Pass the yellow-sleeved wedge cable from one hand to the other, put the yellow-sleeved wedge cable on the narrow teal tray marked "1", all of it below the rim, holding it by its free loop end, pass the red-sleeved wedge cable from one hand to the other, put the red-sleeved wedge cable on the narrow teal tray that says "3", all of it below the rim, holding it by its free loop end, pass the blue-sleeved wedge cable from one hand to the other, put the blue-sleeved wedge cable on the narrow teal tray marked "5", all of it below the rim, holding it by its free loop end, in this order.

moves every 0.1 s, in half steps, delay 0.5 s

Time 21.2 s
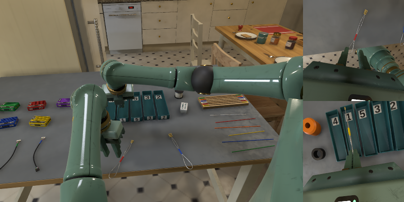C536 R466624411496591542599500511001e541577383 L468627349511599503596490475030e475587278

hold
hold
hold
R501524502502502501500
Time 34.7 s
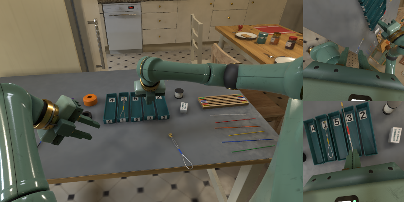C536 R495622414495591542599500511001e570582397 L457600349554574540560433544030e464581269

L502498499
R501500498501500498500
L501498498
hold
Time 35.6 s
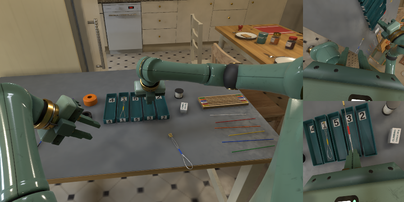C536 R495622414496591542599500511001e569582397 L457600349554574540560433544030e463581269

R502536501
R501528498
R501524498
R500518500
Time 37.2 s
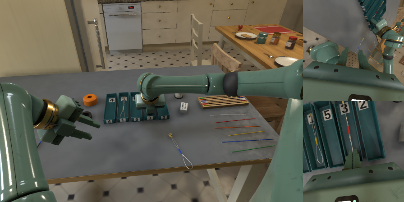C536 R495637415496591542600500509001e570588394 L457600349554574540560433544030e463581269

R502482499
R502462499
R500454500
R500460500500500500516 L502500499
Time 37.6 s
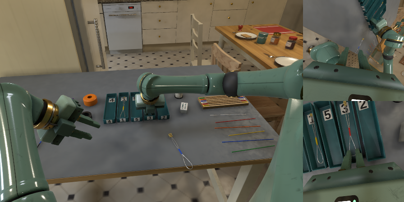C536 R495637415496591542600500509014e570588394 L457600349554574540560433544030e463581269

R503456497 L521508500498502506500
R506446493499498502500 L545518503494504513500
R505452489497492510500 L565526505493506517500e524532505
R505470485490484518500 L572530505492508520500e527534508
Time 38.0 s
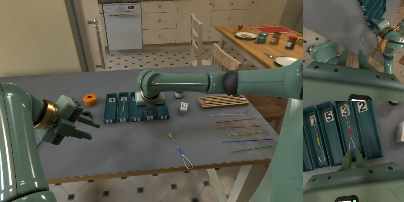C536 R496632415496591542600500509014e570586395 L457600349554574540560433544030e463581269

R508482481489478524500 L575532506492508520500
R509486478488476526500 L574532505492508520500
R509486476488476526500 L574530505492508520500
R510486474486478525500 L574530505492508520500
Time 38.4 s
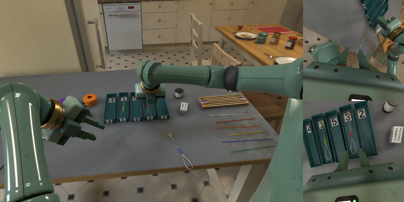C536 R496622414494591542599501511030e572582397 L463602350550578537564438545030e466585269

R510486474486478525500 L574530505492508520500
R510484474488476526500 L575530506490508518500e533512522
R510484474488476526500 L574530505490508518500e536510525
R511484472488476526500 L574530505492508520500e536506527
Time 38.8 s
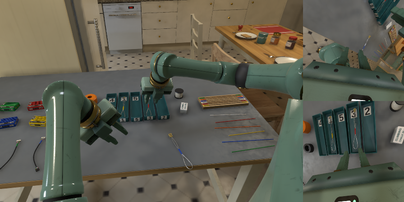C536 R497618409473591531595520525030e585583400 L479609351539587529576451544030e471590271

R511484472488476526500 L572530505492508520500e536502527
R511484472488476526500 L572528505492508520500e539500530
R512482474489476524500 L572528505492506520500
R512484474489478524500e547474497 L571528507492506520500
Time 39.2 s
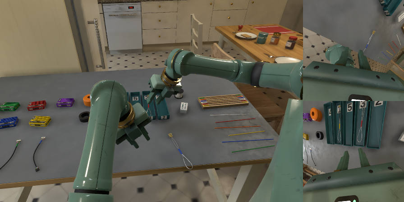C536 R499615404452586517584539538030e598582400 L494616353528594521584466542030e478593276

R509484478490482520500 L565524505492506519500e528480533
R508486481491484516500 L555520504493506515500e522476530
R507490485492488512500 L543516502495506511500
R505494489495490511500 L535514502497504510500
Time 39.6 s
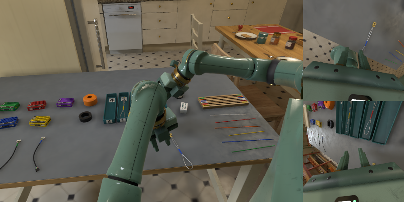C536 R502612398435576500567557547030e610578399 L510623354514598514590482539030e486593282

R504496493 L521508500498502506500
L508502500
hold
hold
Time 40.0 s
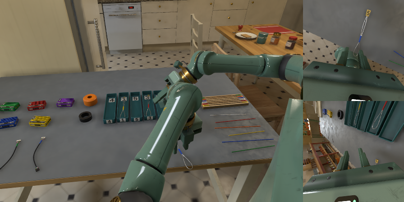C536 R504609394426566486552569550030e617574398 L523628355501600508593496535030e492589288

L499518504
L496538507500498500500
L496542507
L499534504502498501500
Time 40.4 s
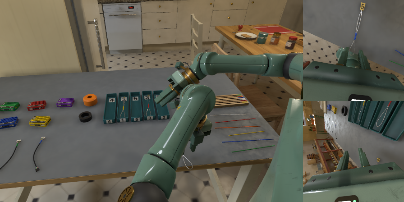C536 R504608393425563482548572550030e618574398 L526629356498600506594500534030e495589290

L499526502
L498520499
L500514500
L501510498
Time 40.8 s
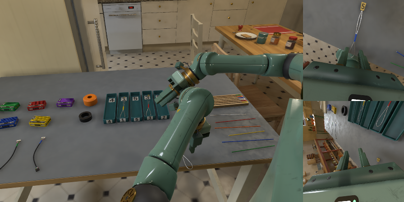C536 R504608393425563482548572550030e618574398 L526635357498600506594500535030e497591289

hold
hold
L501504498498500499494
L501502498
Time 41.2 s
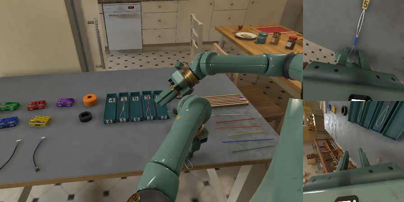C536 R504608393425563482548572550030e618574398 L526640357498600507594500535030e498593288

L500500500500498500494
hold
L500500500500500500494
hold
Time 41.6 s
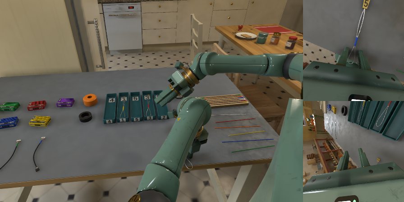C536 R504608393425563482548572550030e618574398 L526640357497600507594500535026e498593288

L501500498500500500495
hold
L500500500500500500497
hold
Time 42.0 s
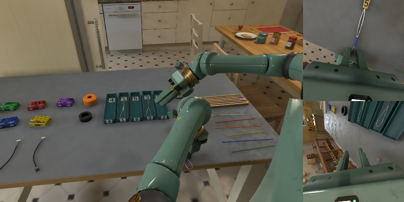C536 R504608393425563482548572550030e618574398 L526641357497600506593500536014e498593288

L500500500500500500497
hold
hold
L500498500502500499500
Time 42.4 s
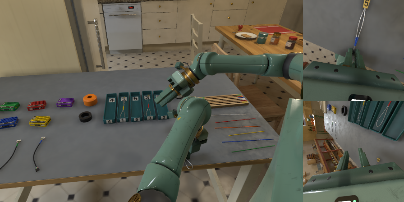C536 R504608393425563482548572550030e618574398 L526641357497600506593500536005e498593288

L501478498506496493500
L501456498510490486504
L496440501513486479500
R499498496 L488436505514484475500
R490500484 L467442513516482474500
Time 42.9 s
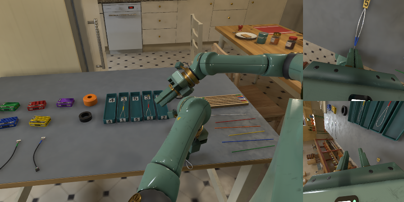C536 R504608393425563482548572550030e618574398 L526640357498600506593500536002e498593288

R480500471 L446450521516482474500
R475498463 L424462529516482474500
R477498464 L412472534518482474500e475506478
R477498464 L407476537518484474500e480504482
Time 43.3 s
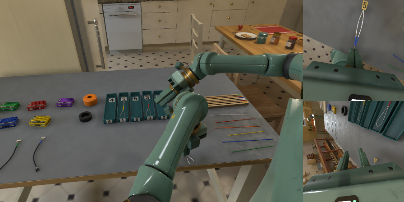C536 R504608393425563482548572550030e618574398 L525631358508599515589486542002e491593285

R475500463 L406476536518484476500e481496488
R475500463 L407476537518482476500
R475498463 L412476534515482477500
R477498464 L424480529514486481500
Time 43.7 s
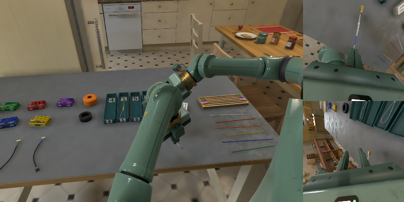C536 R500608387425563482548572550030e613578398 L512621363524593528578464551001e484594280

R479500466 L441484524513490485500
R480500469 L455488518510490488500
R483498472 L467490513507492492500
R491498483 L481494507
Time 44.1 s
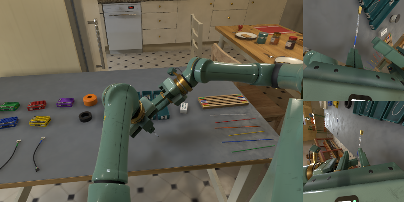C536 R495608379425563482548572551030e607584397 L492616370536583543563444554001e480591278

hold
hold
hold
hold
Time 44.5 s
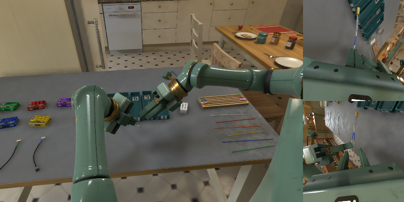C536 R490608372425563482548571551030e601589395 L480613375541575552552434554001e478588279

R500498500
R501490502498500501500 L499494502507498496500
R503482503 L496486505516498490500
R501476504499500504500 L494480505520496483500
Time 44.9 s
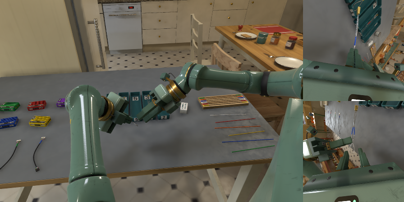C536 R490608371425563482548572551030e600589395 L479613376541574553551433554001e478588280

R499476504499500504500 L494478507524496482500
R496478505497500503500 L494476507527494481500
R494478505 L492476506527494481500
R491478503497500503500 L490476505525494480500
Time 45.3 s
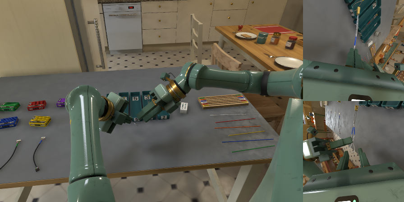C536 R490607371424563482548572550030e601588396 L478612376542571556549430552001e478589278

R487480502497500503500 L493476504524496482500
R484482504497500503500 L495480503519496485500
R485486502497500503500 L495484503516496488500
R489492501 L497488503513498491500
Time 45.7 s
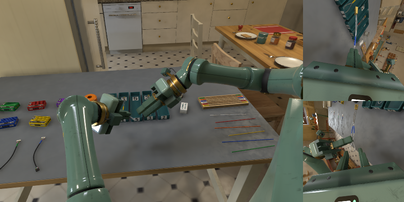C536 R489602373423561481546574549030e600586397 L477607377549554569538416540001e479594275

R494498498 L498490501508498494500
R487510494 L498494499505498497500
R478522489 L500498500502500499500
R476522489
